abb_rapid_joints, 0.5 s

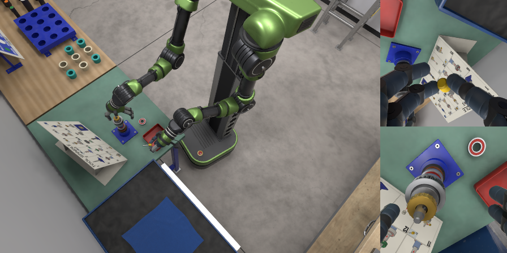R joints -21 16 90 -26 -75 -139, 595 -77 1057, 0 0 -100, -94 35 0, 102, tips 0 -60 146, 12 59 147, -12 59 147. L joints -4 -14 126 -18 -52 -126, 525 183 1131, 51 -27 -82, 75 61 26, 12, tips 0 12 146, 12 -24 147, -12 -11 147. Torso joints 832. Base. Camera 592 595 2257, -23 -33 -92, -86 51 3
T_ROB_R: MoveAbsJ [-20.6,15.6,90.5,-26.0,-75.0,-138.9], vmax, fine, tool0;
T_ROB_R: g_MoveTo 102.1;
T_ROB_R: Set_thumb [0.0,-60.1,145.6];
T_ROB_R: Set_index [11.5,59.0,147.0];
T_ROB_R: Set_middle [-11.5,59.2,146.8];
T_ROB_L: MoveAbsJ [-4.3,-14.0,126.2,-18.2,-51.9,-125.7], vmax, fine, tool0;
T_ROB_L: g_MoveTo 12.3;
T_ROB_L: Set_thumb [0.0,12.0,145.8];
T_ROB_L: Set_index [11.5,-23.7,146.6];
T_ROB_L: Set_middle [-11.5,-11.1,147.5];
Set_torso [831.8];
Set_base [0.0,0.0,0.0];

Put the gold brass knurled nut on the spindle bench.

T_ROB_R: MoveAbsJ [-18.6,18.7,86.1,-25.1,-73.1,-140.1], vmax, fine, tool0;
T_ROB_R: g_MoveTo 102.3;
T_ROB_R: Set_thumb [0.0,-60.6,145.8];
T_ROB_R: Set_index [11.5,58.7,147.1];
T_ROB_R: Set_middle [-11.5,60.3,146.0];
T_ROB_L: MoveAbsJ [-4.3,-14.1,126.4,-18.2,-51.9,-125.7], vmax, fine, tool0;
T_ROB_L: g_MoveTo 0.0;
T_ROB_L: Set_thumb [0.0,4.4,142.9];
T_ROB_L: Set_index [11.5,-24.4,147.1];
T_ROB_L: Set_middle [-11.5,0.5,143.1];
